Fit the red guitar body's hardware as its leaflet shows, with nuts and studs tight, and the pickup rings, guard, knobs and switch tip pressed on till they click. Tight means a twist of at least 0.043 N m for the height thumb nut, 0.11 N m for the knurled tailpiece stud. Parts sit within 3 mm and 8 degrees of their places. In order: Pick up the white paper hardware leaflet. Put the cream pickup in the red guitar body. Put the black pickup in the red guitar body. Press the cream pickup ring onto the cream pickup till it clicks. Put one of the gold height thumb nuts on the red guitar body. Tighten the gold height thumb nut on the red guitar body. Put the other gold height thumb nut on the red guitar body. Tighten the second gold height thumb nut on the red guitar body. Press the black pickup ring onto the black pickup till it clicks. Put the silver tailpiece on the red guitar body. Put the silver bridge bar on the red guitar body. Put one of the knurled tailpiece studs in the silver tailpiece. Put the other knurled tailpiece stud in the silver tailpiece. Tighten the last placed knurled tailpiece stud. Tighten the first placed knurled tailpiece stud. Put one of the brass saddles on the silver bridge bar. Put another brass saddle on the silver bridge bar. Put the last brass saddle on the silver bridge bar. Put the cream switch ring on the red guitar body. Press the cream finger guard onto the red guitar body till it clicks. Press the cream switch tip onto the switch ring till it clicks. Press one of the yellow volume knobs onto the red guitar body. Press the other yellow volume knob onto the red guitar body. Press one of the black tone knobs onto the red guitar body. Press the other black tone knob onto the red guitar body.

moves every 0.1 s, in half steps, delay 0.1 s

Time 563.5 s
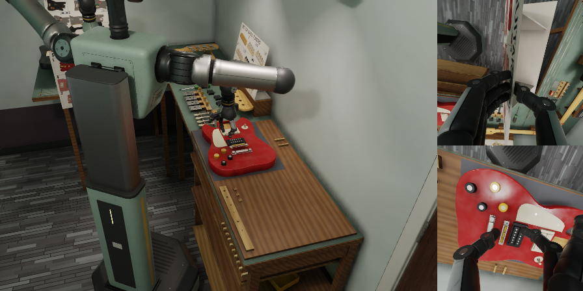C536 R515743615500600499442500582034t500473645i523602629m500525647r477602630e559651562 L351681703497600506459493591000t500509644i523494646m500494646r477494646e299601649

hold
R502500499 B498498495
B492493484
B485487468
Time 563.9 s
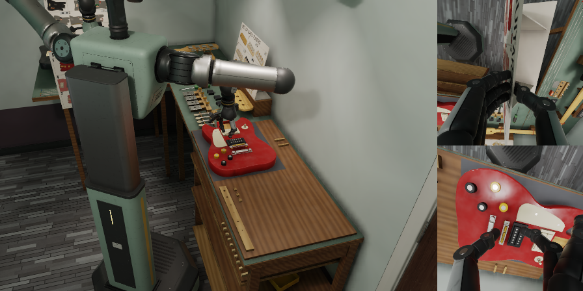C536 R515743614500600500443500582034t500473645i523602629m500525647r477602630e559651560 L352681703497600506460493591000t500509644i523494646m500494646r477494646e300601649

B477481454
B471476441
B467473433
B466472431
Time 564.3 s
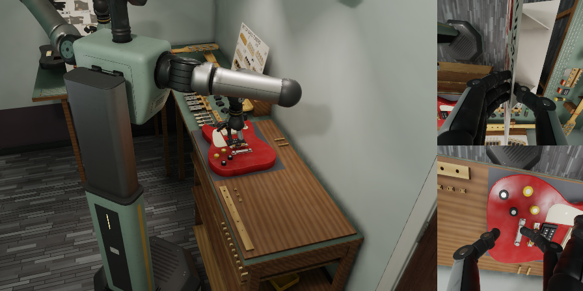C536 R522743595500600499452501588034t500473645i523602629m500525647r477602630e561650529 L369682700498600506470494595000t500509644i523494646m500494646r477494646e315601651

B466473432
B469475436
B473479444
B479483457
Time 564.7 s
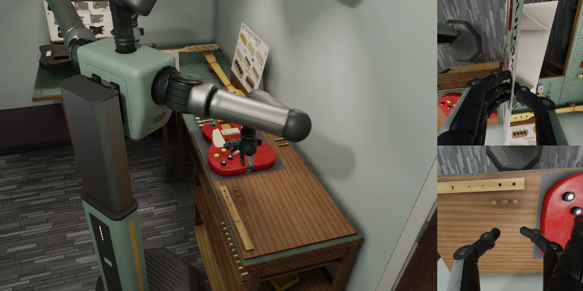C536 R532743552500600500471500596034t500473645i523602629m500525647r477602630e556651483 L404681686499600507490493599000t500509644i523494646m500494646r477494646e340601652

B487489472
B495495488
B498494490
B496487478
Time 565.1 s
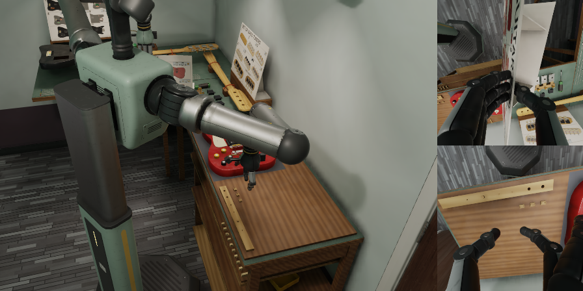C536 R533743528500600500482500598034t500473645i523602629m500525647r477602630e550651463 L420680676500600507501493600000t500509644i523494646m500494646r477494646e351601650

L499496496r500514492 B492479462
B489471448
B486464438
B484460433
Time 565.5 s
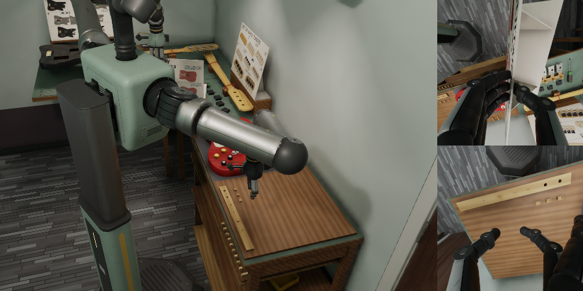C536 R536743511500600499492501600034t500473645i523602629m500525647r477602630e546650441 L439682670501600506511494599000t500509644i523494646m500494646r477494645e368601648

B483459430
B485463433
B486465436
B488472449
